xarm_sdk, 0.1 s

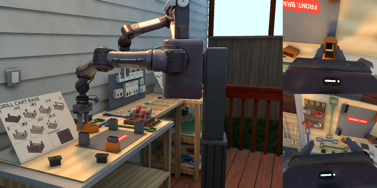R 428 -365 349, 0 0 -100, 0 100 0, 110. L 566 7 122, 0 0 -100, 25 97 0, 37. Base. Camera -34 1440 564, 19 -97 -18, -98 -19 0
right.set_servo_cartesian([428.3, -364.8, 349.0, 179.9, -0.1, -180.0])
right.set_gripper_position(850)
left.set_servo_cartesian([565.8, 7.3, 122.3, 179.9, 0.0, 165.3])
left.set_gripper_position(289)
base.move(0.0, 0.0, 0.0)

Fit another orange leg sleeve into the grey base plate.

right.set_servo_cartesian([428.4, -364.7, 349.0, 180.0, -0.1, -180.0])
left.set_servo_cartesian([566.0, 7.1, 117.0, 179.9, 0.0, 165.3])
left.set_gripper_position(243)
base.move(-0.1, -0.1, 0.0)
